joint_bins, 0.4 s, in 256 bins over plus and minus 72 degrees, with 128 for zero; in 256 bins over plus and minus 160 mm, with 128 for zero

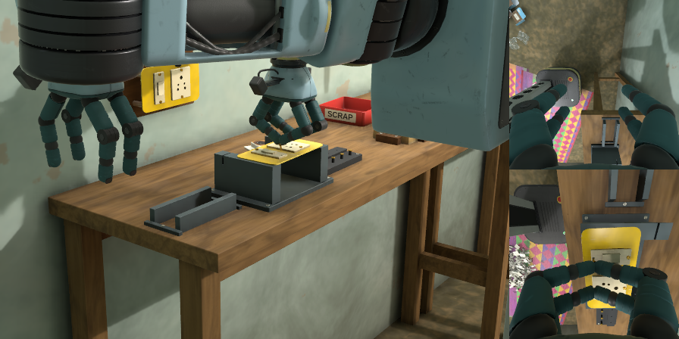R joints 97 39 -108 118 -92 74 -102, 389 -85 86, 0 0 -100, 100 0 0, 0, tips 19 -5 109, 19 7 110, -19 5 108, -19 -5 108. L joints 104 80 -99 125 -86 93 45, 380 329 164, 0 0 -100, 100 0 0, 75, tips 19 46 131, 19 -45 131, -19 -45 131, -19 45 131. Torso joints 673. Base. Camera -311 898 434, 59 -75 -31, -79 -62 0

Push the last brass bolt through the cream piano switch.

127 128 127 127 126 127 128 0 128 128 128 128 128 128 128 128 128 128 128 128 128 128 128 128 128 128 128 171 128 128 128 128 128 128 128 128 128 128 128 128 128 128 128 128
